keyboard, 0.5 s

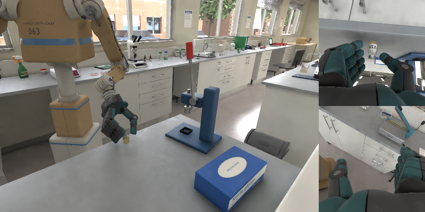R -970 267 534, 69 56 -46, -40 -23 -89, 156, tips 0 -96 181, 43 93 184, 14 93 184, -14 93 184, -43 93 184. L -150 420 697, 44 64 -63, 76 11 64, 48, tips 0 38 180, 43 -35 184, 14 -35 184, -14 -35 184, -43 -35 184. Camera 1376, 0 39 92, 100 0 0

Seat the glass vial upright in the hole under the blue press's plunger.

L> x40 thumb 0 -18 0 index 0 15 1 middle 0 15 1 ring 0 15 1 little 0 15 1
